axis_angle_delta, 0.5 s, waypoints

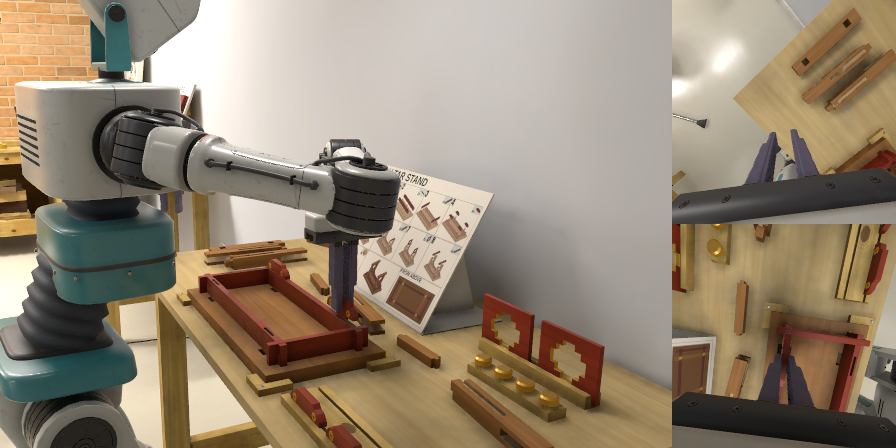R 389 -220 90, 0 0 -100, -99 11 0, 11. L 310 420 157, 0 0 -100, 76 -64 0, 25. Base. Camera -246 -1159 494, 54 81 -22, 84 -55 1

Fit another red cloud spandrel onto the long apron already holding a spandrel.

right position: 0.2 0.0 -0.5; rotation: -0.07 -1.00 0.06 0.2; gripper: 0.0
base: 0.0 0.0 0.0
